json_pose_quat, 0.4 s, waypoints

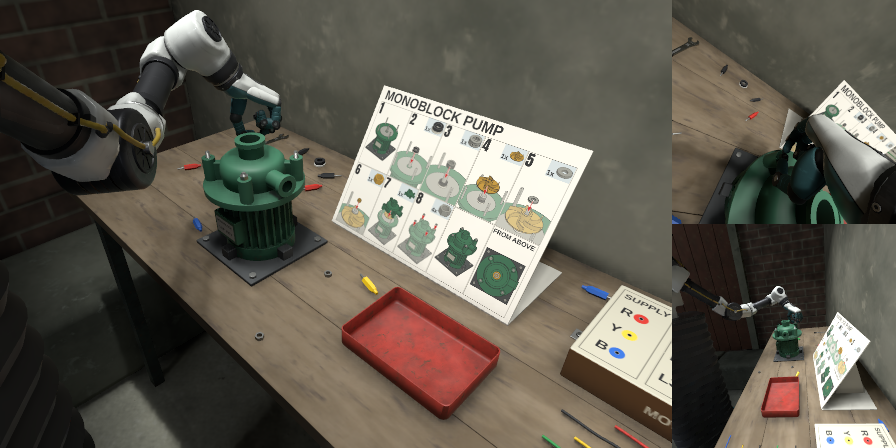R 585 -377 192, -9 1 -100, 48 -88 -5, 3, tips 18 33 106, 19 58 107, 6 44 71, -10 40 63, -21 39 56. Base. Camera -301 -446 592, 82 -7 -57, -10 -100 -1
{"arm": {"position": [0.585, -0.377, 0.192], "rotation": [0.017, -0.968, -0.247, 0.041], "gripper": 0.003, "thumb": [0.018, 0.033, 0.106], "index": [0.019, 0.058, 0.107], "middle": [0.006, 0.044, 0.071], "ring": [-0.010, 0.040, 0.063], "little": [-0.021, 0.039, 0.056]}, "base": [0.000, 0.000, 0.000]}

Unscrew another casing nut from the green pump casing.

{"arm": {"position": [0.586, -0.378, 0.191], "rotation": [0.033, -0.756, -0.653, 0.030], "gripper": 0.000, "thumb": [0.018, 0.042, 0.102], "index": [0.020, 0.051, 0.104], "middle": [0.006, 0.044, 0.066], "ring": [-0.010, 0.041, 0.059], "little": [-0.021, 0.041, 0.053]}}
